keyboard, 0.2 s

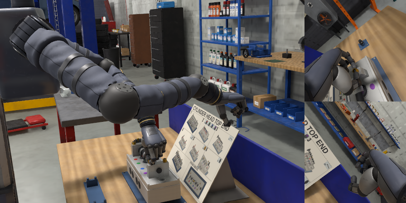R 258 359 1142, 38 92 9, 72 -35 60, 12, tips 17 28 107, 17 66 108, 6 43 74, -9 40 66, -21 39 59. L -32 523 1216, 0 100 0, -36 -1 93, 2, tips 18 -33 106, 20 -57 107, 6 -45 63, -10 -43 56, -22 -42 51. Base. Camera 1452, -1 23 97, 100 5 0

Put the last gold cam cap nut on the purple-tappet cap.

L> s1 e15 x2
